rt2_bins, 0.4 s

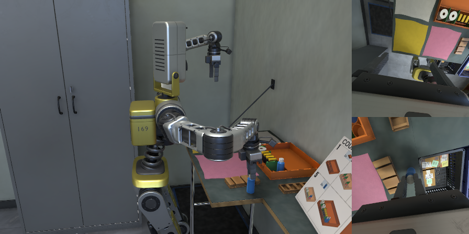R 359 -266 88, 11 1 -99, 4 -100 0, 19. L 311 258 387, 0 0 -100, 0 -100 0, 110. Base. Camera -30 -1273 674, 8 95 -31, 100 -9 -1

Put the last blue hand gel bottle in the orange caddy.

0 130 131 165 128 128 128 222 128 128 128 128 128 128 0 128 128 128
